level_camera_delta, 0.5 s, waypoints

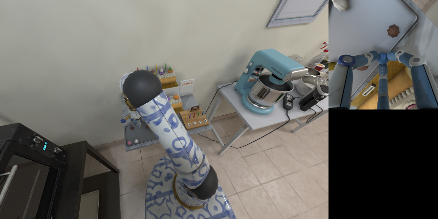R -165 678 441, 1 100 0, -34 1 94, 20, tips 0 -19 146, 15 9 145, -14 8 145. Base. Head -14 51. Camera 723, 0 78 63, 100 0 0

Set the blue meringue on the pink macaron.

R506444531499434500485t500501499i498499499m503498499 E501500
